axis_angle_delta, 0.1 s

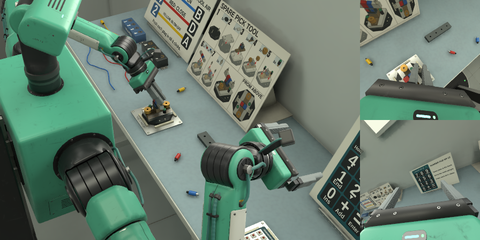R 434 -424 1360, 90 18 -40, 4 -94 -34, 110. L 465 309 985, 40 -41 -82, -72 -70 0, 10. Base. Camera -128 -1052 2125, 34 69 -64, 89 -45 -2

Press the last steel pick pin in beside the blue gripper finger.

right position: 0.0 0.0 0.0; rotation: 0.98 0.20 0.00 0.1
left position: 0.0 0.0 -0.3; rotation: 0.24 0.97 -0.08 0.2; gripper: 0.0
base: 0.0 0.0 0.0
